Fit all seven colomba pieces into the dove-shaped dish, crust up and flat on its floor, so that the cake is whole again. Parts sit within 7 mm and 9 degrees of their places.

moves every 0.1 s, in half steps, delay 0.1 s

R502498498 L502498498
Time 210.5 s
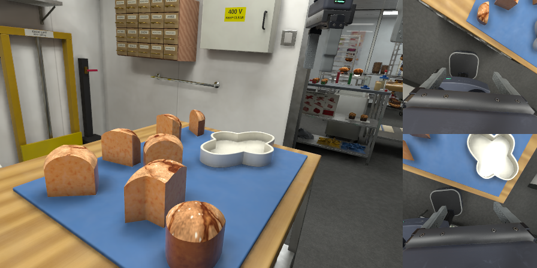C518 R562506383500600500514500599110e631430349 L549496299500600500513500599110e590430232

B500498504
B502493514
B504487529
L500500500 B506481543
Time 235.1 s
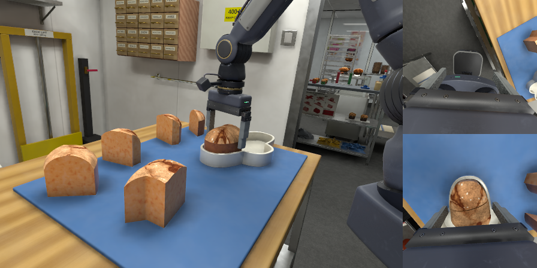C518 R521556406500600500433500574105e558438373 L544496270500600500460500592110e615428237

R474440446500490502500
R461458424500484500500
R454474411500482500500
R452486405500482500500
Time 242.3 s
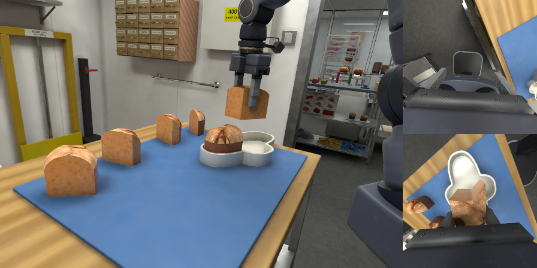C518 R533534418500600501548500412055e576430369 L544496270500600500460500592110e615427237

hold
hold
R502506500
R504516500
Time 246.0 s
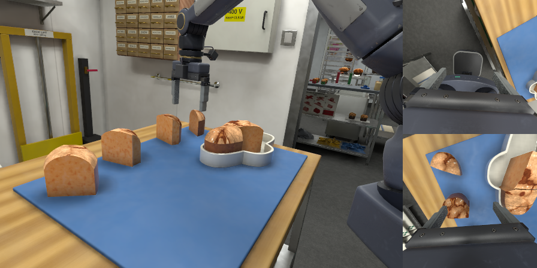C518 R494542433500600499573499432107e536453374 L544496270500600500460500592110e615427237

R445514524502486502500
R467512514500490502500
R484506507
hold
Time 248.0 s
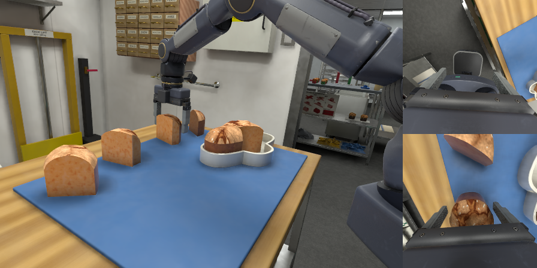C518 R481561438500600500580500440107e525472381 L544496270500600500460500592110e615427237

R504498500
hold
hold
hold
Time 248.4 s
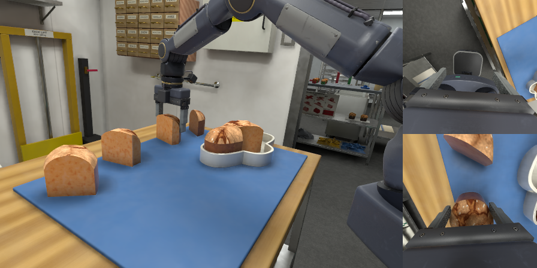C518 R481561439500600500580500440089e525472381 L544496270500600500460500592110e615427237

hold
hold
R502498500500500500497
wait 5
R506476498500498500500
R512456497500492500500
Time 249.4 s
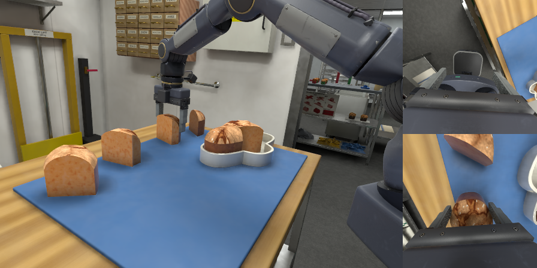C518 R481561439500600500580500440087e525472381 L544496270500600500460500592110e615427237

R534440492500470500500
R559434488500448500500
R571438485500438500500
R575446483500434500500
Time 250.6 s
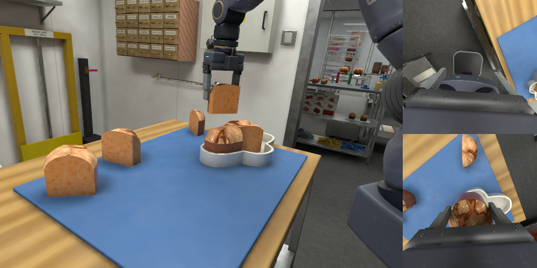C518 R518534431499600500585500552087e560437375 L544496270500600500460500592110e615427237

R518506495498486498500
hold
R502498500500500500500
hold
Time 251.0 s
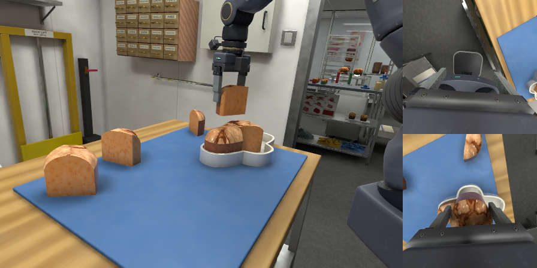C518 R523534430500600500574500568087e563436375 L544496270500600500460500592110e615427237

hold
R502506498
R502516500
R502524500
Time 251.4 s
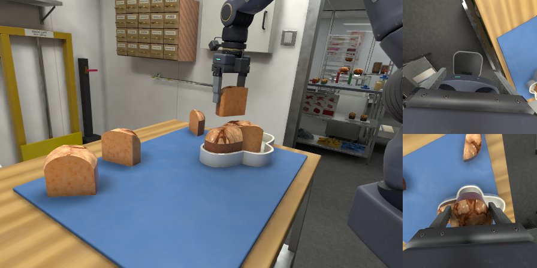C518 R523535430500600500574500567087e563436375 L544496270500600500460500592110e615427237

R504528498
R504534498
R504540496
R504544496
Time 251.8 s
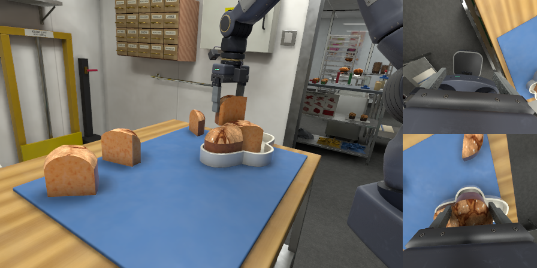C518 R523543430500600500574500567087e559438376 L544496270500600500460500592110e615427237

R506542496
R504540498
R504538498
R502532500
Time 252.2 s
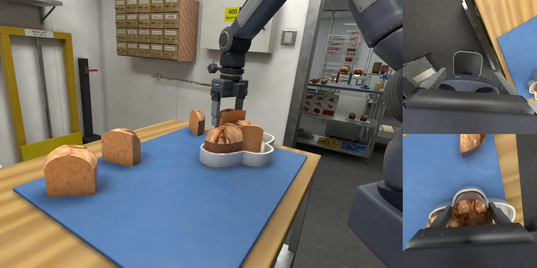C518 R524553430500600500574500567087e555442379 L544496270500600500460500592110e615427237

R502526500
R502520500
R502514498500500500517
R502506500
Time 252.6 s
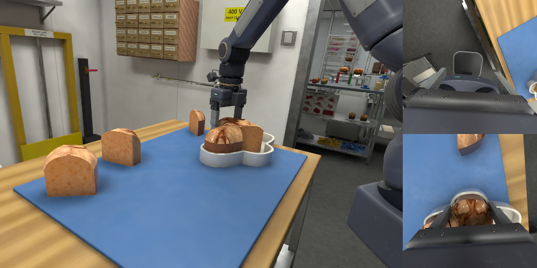C518 R524559430500600500574500567087e552445381 L544496270500600500460500592110e615427237

R502500500
hold
hold
hold
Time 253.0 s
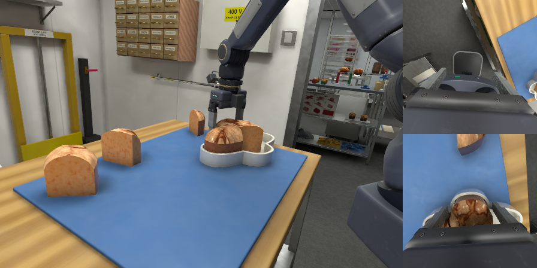C518 R524559430500600500574500567104e551445381 L544496270500600500460500592110e615427237

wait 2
R502478500
R502456502500502500460
R495436510500504500460
R484430527500508500460
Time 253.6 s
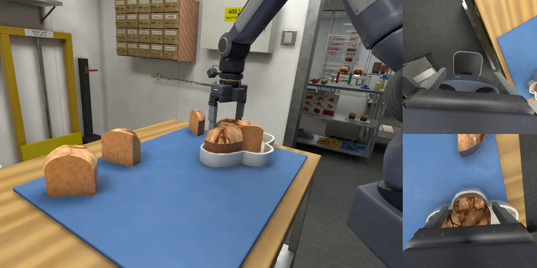C518 R523553430500600500575500566104e553444380 L544496270500600500460500592110e615427237

R469448550500514500500
R456470569500520500463
R449486580500522500500
R449494580500522502500
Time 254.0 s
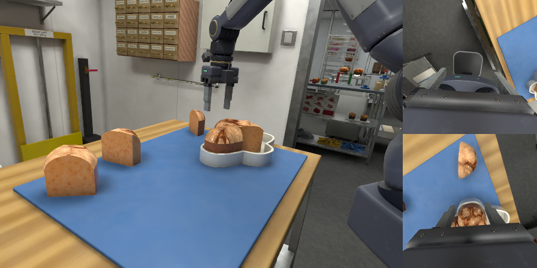C518 R515544442500600500582500557064e551446381 L544496270500600500460500592110e615427237

R451498577502522502500
R458502567502520500500
R469508550502514500500
R482512531500508502500
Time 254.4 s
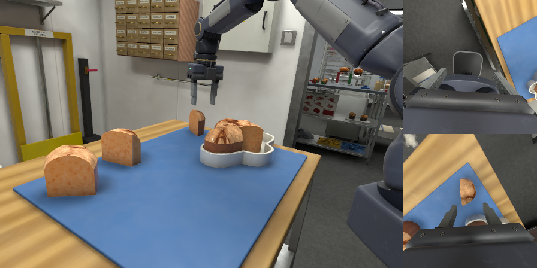C518 R505544458501600500590499543060e541461391 L544496270500600500460500592110e615427237

R493506513
hold
hold
hold
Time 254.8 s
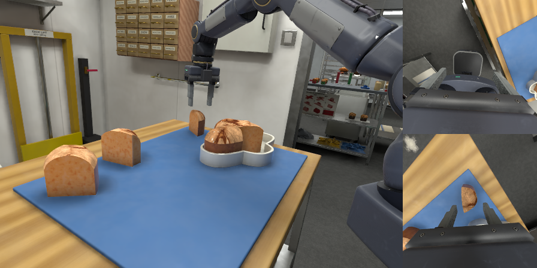C518 R503546461500600500591500541060e540466394 L544496270500600500460500592110e615427237

R502518500
R504540502
R504546502
R502540500502502500500
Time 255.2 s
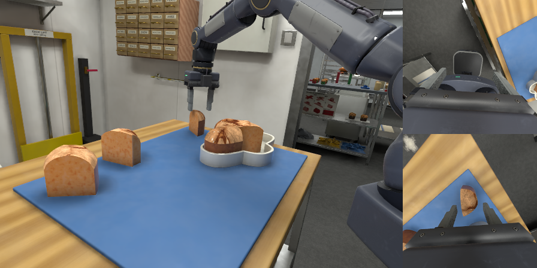C518 R503552461500600500591500541060e539468395 L544496270500600500460500592110e615427237

R502532498
R502528498
R504524500
R504520500
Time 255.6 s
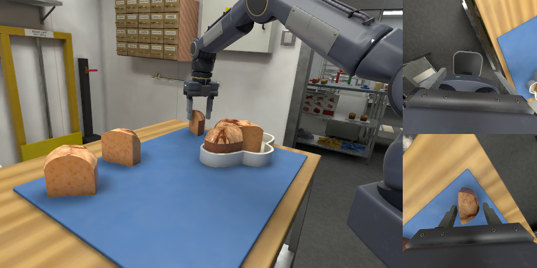C518 R503558461500600501591500541060e537471396 L544496270500600500460500592110e615427237

R504510500
R502502498
hold
R502498500500500500477
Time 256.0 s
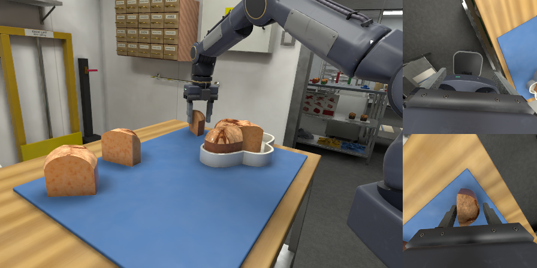C518 R503561461500600500591500541060e537472396 L544496270500600500460500592110e615427237

hold
hold
hold
hold
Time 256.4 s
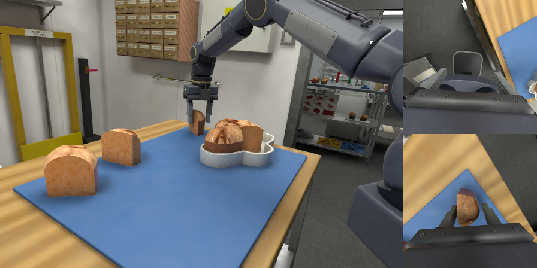C518 R503561461500600500591500541051e537473396 L544496270500600500460500592110e615427237

hold
hold
hold
R504474498
R508448495
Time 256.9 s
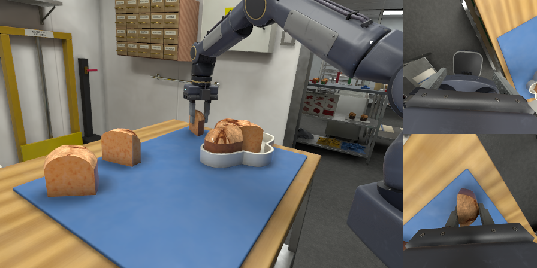C518 R503561461500600500591500541040e537473396 L544496270500600500460500592110e615427237

R523422488500498500500
R541412477
R562420466500498500500
R577438459500498500500
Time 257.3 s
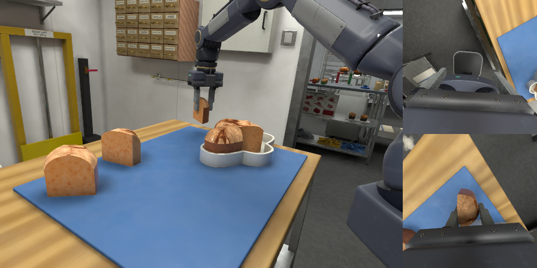C518 R508547459500600501591500541040e541462392 L544496270500600500460500592110e615427237

R587452454500496500500
R593464452
R597474449498496500500
R599482447
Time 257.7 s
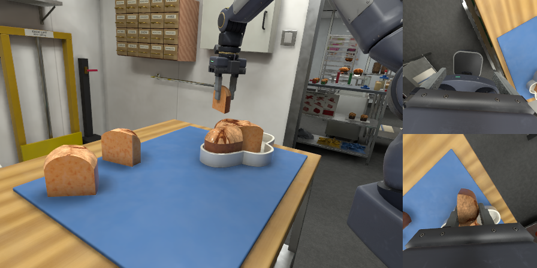C518 R523537451500600501590500543040e554445383 L544496270500600500460500592110e615427237

R595496448500496500500
R593510450
R577534459500498500500
R562554468
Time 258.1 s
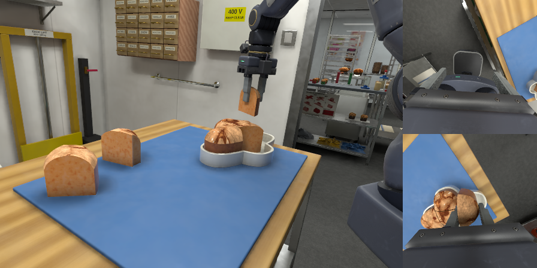C518 R546536439499600501589500546040e568435376 L544496270500600500460500592110e615427237

R537556482500498498500
R517546491
R506524496
hold
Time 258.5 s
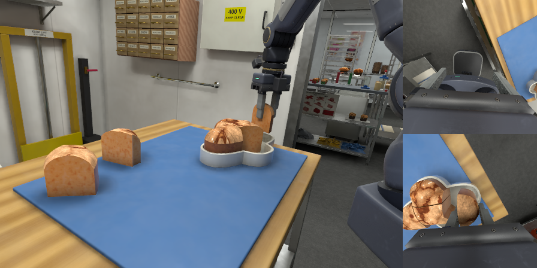C518 R555547434500600501588500547040e567436377 L544496270500600500460500592110e614428237

hold
hold
R502508500
R502518500498500500500
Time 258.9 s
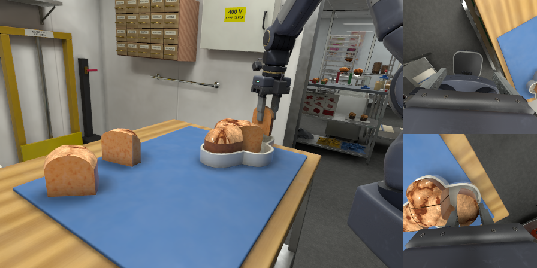C518 R555548434500600501588500547040e567436377 L544496270500600500460500592110e615427237

R502526500
R502530502
R506530504
R508526505500498500500
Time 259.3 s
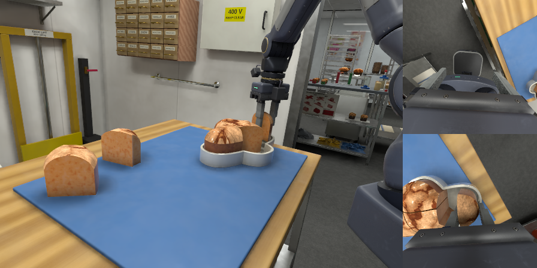C518 R555554435500600500588500547040e563439380 L544496270500600500460500592110e615427237

R508520503
R506516500502498500516
R502508498
hold
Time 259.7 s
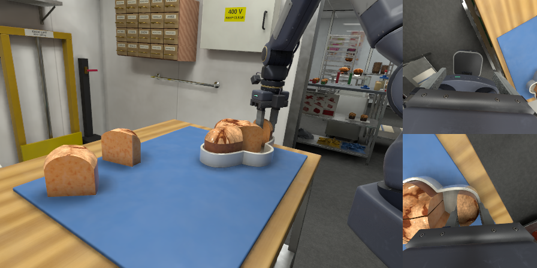C518 R556559435500600500588500548040e561442383 L544496270500600500460500592110e615427237

R502498500
hold
hold
hold
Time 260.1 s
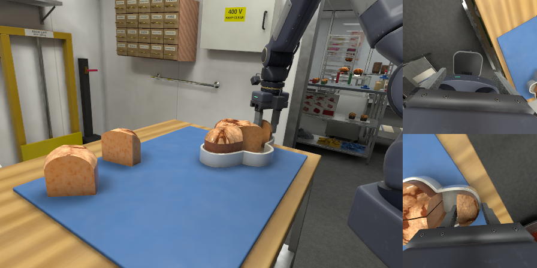C518 R556559436500600501588499548056e561442384 L544496270500600500460500592110e615427237

hold
R502476498
R500450498500500502540
R492426497500494502540
R481418491498484500540
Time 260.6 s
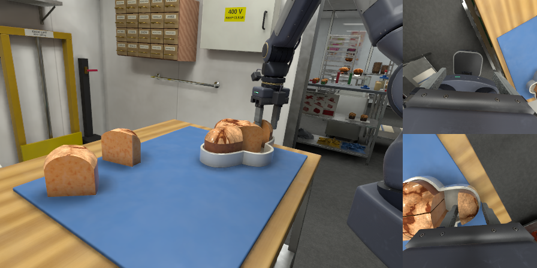C518 R556554435500600501588500548056e563439381 L544496270500600500460500592110e615427237

R451436479500462500540
R420464467500440500540
R405486462500430500532
R403494460500426500500
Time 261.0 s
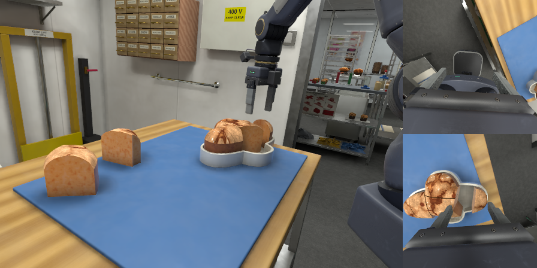C518 R545541431500600500571500570090e570434375 L544496270500600500460500592110e615427237

R405498460500426500500
R405498462500428500500
R405500460500428500500
R403500460500428502500
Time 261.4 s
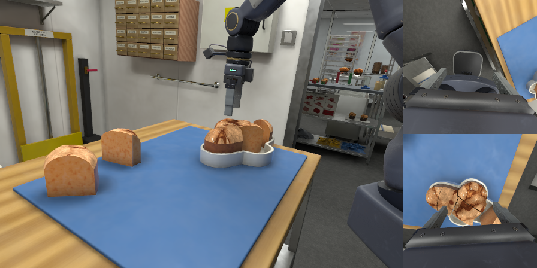C518 R524541423500600500524500597107e565436375 L544496270500600500460500592110e614427237

R405500462500428502500
R405500462500428500500
R405502460500428500500
R407502462500430502500
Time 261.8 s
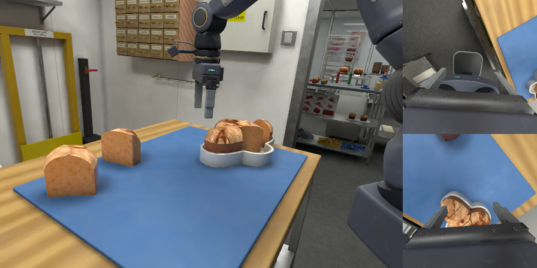C518 R502541414500600500469500595107e556440376 L544496270500600500460500592110e615427237

R405502462500428502500
R405502462500428500500
R405502460500428500500
R405504460500428502500
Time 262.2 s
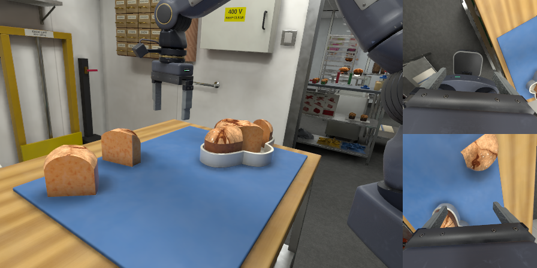C518 R481542406500600500424500565107e545447377 L544496270500600500460500592110e615427237

R411506464500432502500
R418508467500436502500
R438510474500452502500
R461512483500470502500
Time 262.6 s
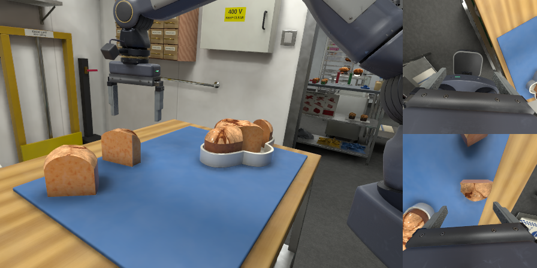C518 R461544398500600500402500519107e532459376 L544496270500600500460500592110e615427237

R483506491500486500500
hold
hold
hold
